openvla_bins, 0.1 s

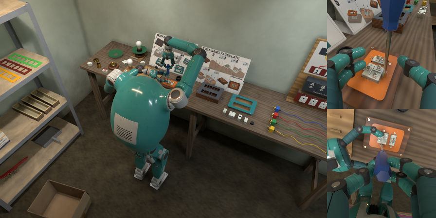R 35 -337 1855, -1 67 75, 97 17 -14, 12, tips 0 -15 145, 12 17 146, -12 12 146. L 28 -259 1956, 94 30 16, -12 73 -67, 50, tips 0 34 145, 12 -33 147, -12 -33 147. Base. Camera 2171, 0 -68 -73

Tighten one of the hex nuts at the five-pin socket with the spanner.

128 127 127 128 130 130 0 128 128 128 128 128 128 128 128 128 128 128 128 128 128 128 102 128 128 128 128 128 128 128 128 128 128 128 128
